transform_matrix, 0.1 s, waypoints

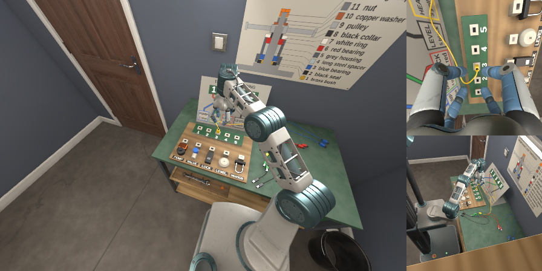R 562 276 159, -3 0 -100, -66 75 2, 50, tips 0 -34 157, 35 0 157, 0 35 158, -35 0 157. Base. Head 20 52. Camera 12 189 705, 58 20 -79, 33 -94 0
matrix: -0.753 -0.657 -0.031 0.562 -0.657 0.754 0.001 0.276 0.023 0.022 -1.000 0.159; gripper: 0.050; thumb: 0.000 -0.034 0.157; index: 0.035 0.000 0.157; middle: 0.000 0.035 0.158; ring: -0.035 0.000 0.157
base: 0.000 0.000 0.000
head: 0.341 0.909

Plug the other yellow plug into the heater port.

matrix: -0.833 -0.544 -0.100 0.548 -0.549 0.836 0.029 0.266 0.068 0.079 -0.995 0.186; thumb: 0.000 -0.034 0.158; index: 0.036 0.000 0.157; middle: 0.000 0.034 0.158
base: 0.000 0.000 0.001
head: 0.334 0.905
